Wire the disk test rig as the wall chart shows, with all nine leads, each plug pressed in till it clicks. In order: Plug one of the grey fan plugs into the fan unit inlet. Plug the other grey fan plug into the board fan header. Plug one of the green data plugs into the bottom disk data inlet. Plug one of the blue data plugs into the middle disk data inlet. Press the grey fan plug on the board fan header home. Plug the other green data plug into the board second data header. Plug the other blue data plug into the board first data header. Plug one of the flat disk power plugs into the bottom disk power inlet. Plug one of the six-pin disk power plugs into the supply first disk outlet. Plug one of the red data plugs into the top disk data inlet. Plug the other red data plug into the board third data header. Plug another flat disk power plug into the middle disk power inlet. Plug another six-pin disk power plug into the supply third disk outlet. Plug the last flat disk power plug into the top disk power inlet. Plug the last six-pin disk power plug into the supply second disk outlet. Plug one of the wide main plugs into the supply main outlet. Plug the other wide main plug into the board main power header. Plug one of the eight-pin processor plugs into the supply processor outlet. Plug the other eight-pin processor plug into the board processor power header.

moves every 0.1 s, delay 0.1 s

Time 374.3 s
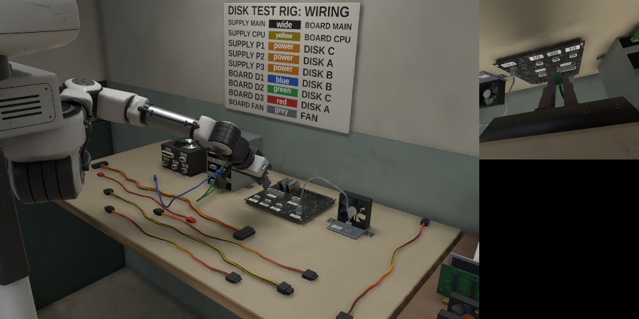C520 R519619528546573551427499568014e405556513

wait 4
R500500500
hold
hold
R501505500
R501510501
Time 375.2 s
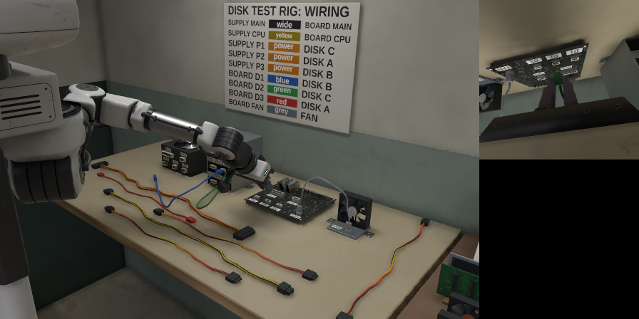C520 R520621529546573551426500568014e406557513

R501512501
R500510500
R500509499e502502500
R500508500e501502501
R500508501
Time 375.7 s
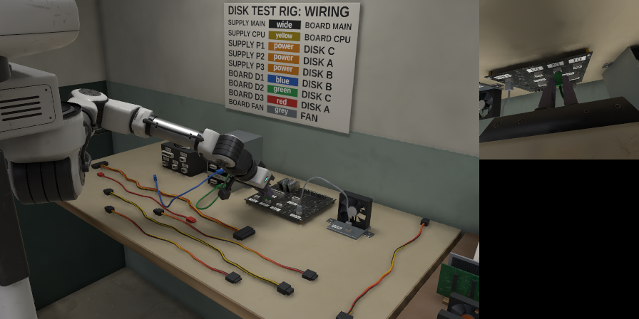C520 R520626529546573551426500568014e407560513

R500509501
R500512501
R501513501
R501512501498500501500
R501508501
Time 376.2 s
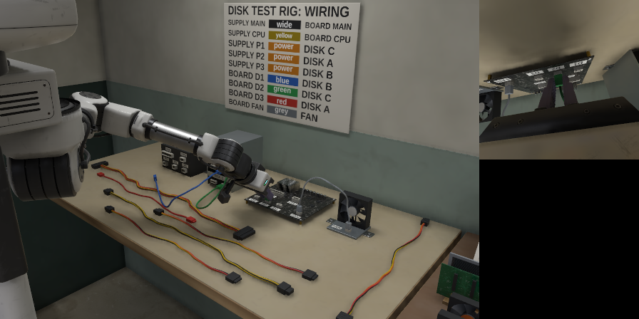C520 R520627529547572551426500568014e407562513

R500505501
R500501501
hold
hold
R500500500
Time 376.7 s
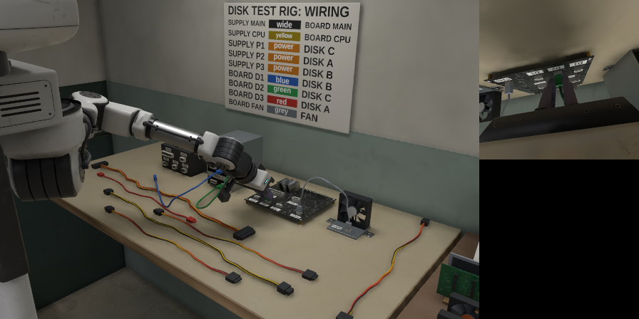C520 R520627529546573550426500568014e407561513

hold
hold
hold
R500500500500500500510
R500500500500500500509
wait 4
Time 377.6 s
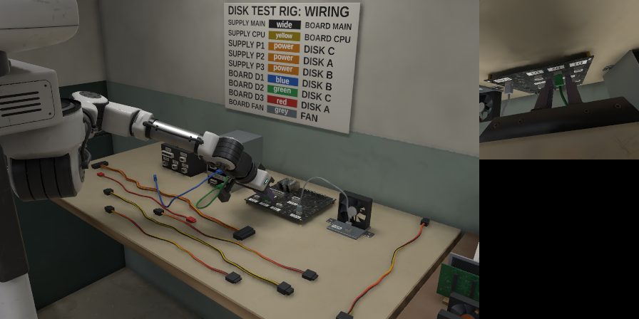C520 R520627529546573550426500568023e407561513

hold
R497495497
R494489493
R493484489
R494483485
R502485479e505489500
R511488475e515492502
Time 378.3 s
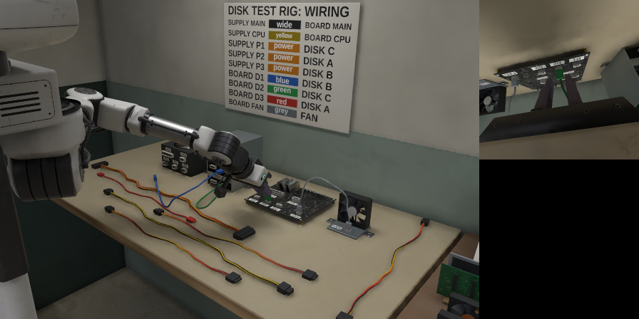C520 R518621524546573550426500568023e405557513

R519491472e525496503
R521493472e527500503
R515495480e522499501
R507497491
hold
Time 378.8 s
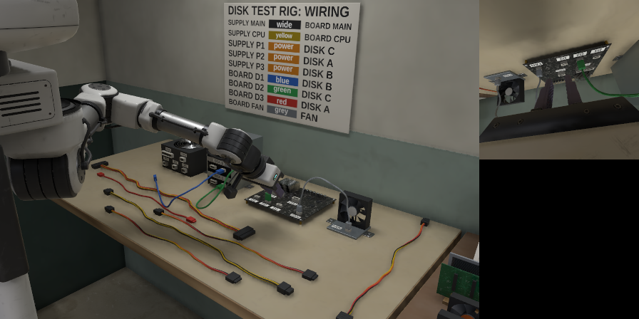C520 R525617512546573550426500568023e415556514

R500500500500500499500
hold
hold
hold
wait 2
R495491495
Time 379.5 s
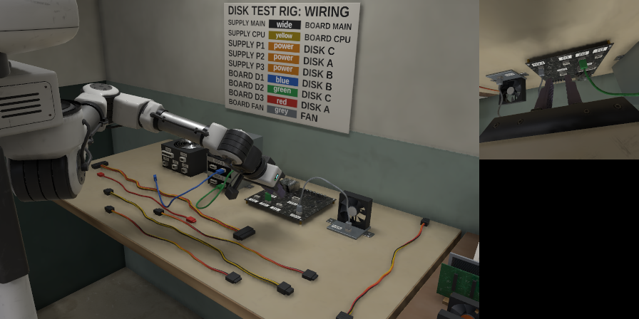C520 R525617512547573550426501568023e415556514

R489481488500501501500
R483470481499504501500e483478496
R479465480497508503500
R473470490495516506500
R469479502493524510500
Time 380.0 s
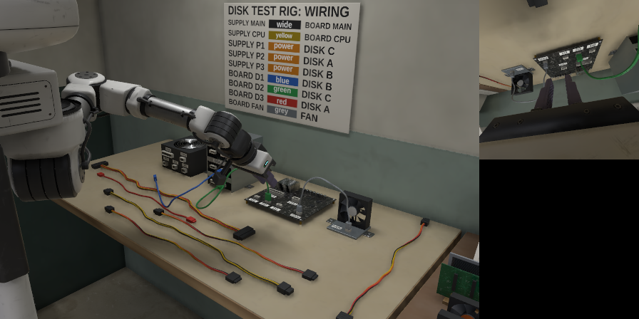C520 R517604505549576542434500575023e404547511

R464488516493527512500
R462493524493528512500
R460498529494528511500
R459500531495527511500
R458502533497527513500e480509493
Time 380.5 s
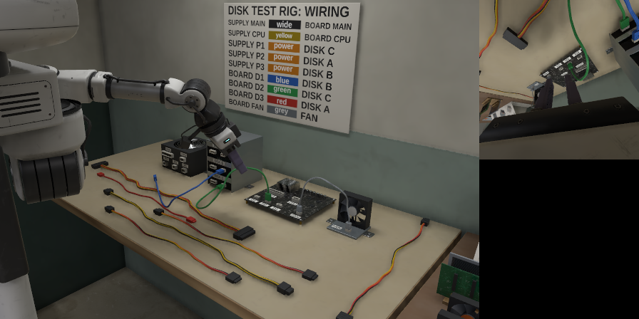C520 R498601516545589511476500597023e381546504

R458502533499527513500e489506496
R457502533500527513500e494505498
R457503533501527513500e499503500
R457504534502527514500e502500501
R457505535504528514500e503497501
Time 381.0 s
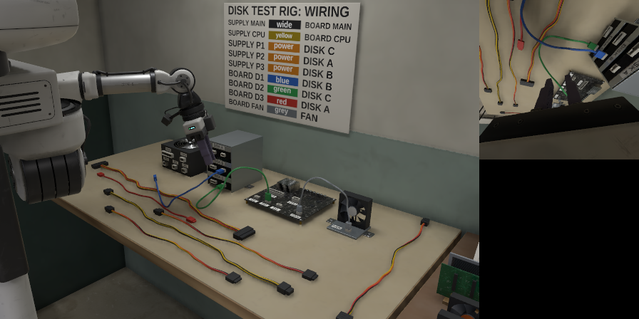C520 R477602533525597494522500598023e378548503

R457506534505528513500e503497501
R457506534506528513500e502496500
R458507533508527513500e500495499
R458507534509528512500e496496497
R459509533510528511500e493498496
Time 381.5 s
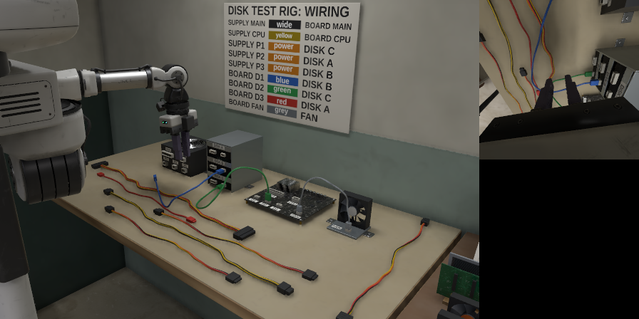C520 R456605550503600498565500576023e378547503

R459511532511528510500e489499494
R462515530512528509500e486499492
R465518528512528508500
R472523523511525506500
R479525517509521504500
